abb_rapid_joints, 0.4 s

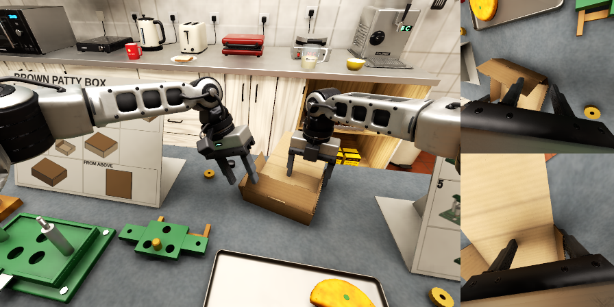R joints 91 15 -110 48 -74 81 52, 573 -159 17, -9 -2 -100, -37 -93 5, 84. L joints 90 22 -97 74 -64 72 -154, 487 16 75, -17 -41 -89, 32 84 -45, 53. Torso joints 398. Base. Camera 125 9 425, 79 8 -61, 10 -99 0
T_ROB_R: MoveAbsJ [90.8,15.3,-109.9,48.0,-74.1,81.2,52.3], vmax, fine, tool0;
T_ROB_R: g_MoveTo 84.3;
T_ROB_L: MoveAbsJ [90.3,22.2,-96.6,74.4,-63.6,71.7,-154.0], vmax, fine, tool0;
T_ROB_L: g_MoveTo 53.0;
Set_torso [397.9];
Set_base [0.0,0.0,0.0];

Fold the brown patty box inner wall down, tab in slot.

T_ROB_R: MoveAbsJ [89.8,14.0,-110.3,46.0,-74.0,81.8,51.5], vmax, fine, tool0;
T_ROB_R: g_MoveTo 84.8;
T_ROB_L: MoveAbsJ [87.4,17.0,-95.7,65.9,-63.4,71.4,-158.5], vmax, fine, tool0;
T_ROB_L: g_MoveTo 52.9;
